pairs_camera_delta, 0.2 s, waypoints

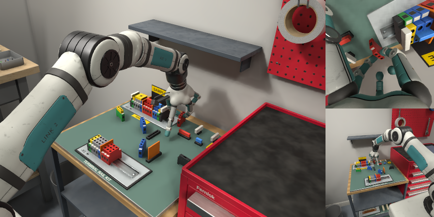R 75 17 1142, 14 66 74, 45 -71 55, 104, tips 0 -126 121, 13 -4 147, 16 22 108, -16 22 108, -13 -4 147. Base. Camera 650, 3 -86 -50

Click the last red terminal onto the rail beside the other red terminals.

position x=+0 y=+0 z=+0 thumb thumb_x=+0 thumb_y=+0 thumb_z=+0 index index_x=-5 index_y=+1 index_z=-1 middle middle_x=+0 middle_y=+0 middle_z=+0 ring ring_x=+0 ring_y=+0 ring_z=+0 little little_x=+4 little_y=+1 little_z=+0 | base forward=+0 left=+0 turn_left=+0.0
